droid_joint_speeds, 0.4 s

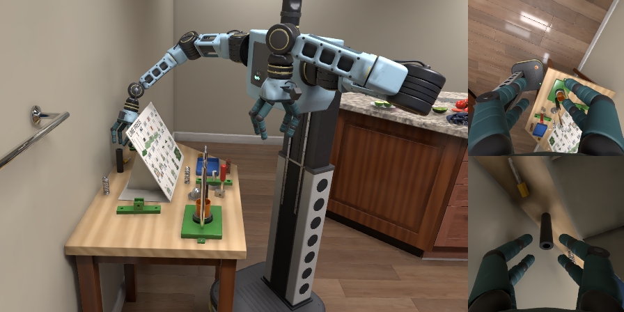R joints 82 79 -120 80 -62 33 45, 464 -493 889, 36 19 -91, -46 89 0, 39, tips 19 -28 131, 19 27 132, -19 27 131, -19 -27 131. L joints 84 85 -63 140 -74 104 46, 303 277 1166, -1 0 -100, 98 -18 -1, 54, tips 18 35 131, 19 -35 131, -19 -36 131, -19 35 131. Torso joints 812. Base. Camera 868 944 1455, -52 -76 -39, -84 54 6

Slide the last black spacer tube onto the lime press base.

[-0.13, -0.11, 0.00, -0.11, 0.15, -0.10, -0.10, 0.65, 0.000, 0.000, 0.000, 0.000, 0.000, 0.000, 0.000, 0.000, 0.000, 0.000, 0.000, 0.000, 0.00, 0.00, 0.00, 0.00, 0.00, 0.00, 0.00, 0.52, 0.000, 0.000, 0.000, 0.000, 0.000, 0.000, 0.000, 0.000, 0.000, 0.000, 0.000, 0.000, 0.000, 0.000, 0.000, 0.000]
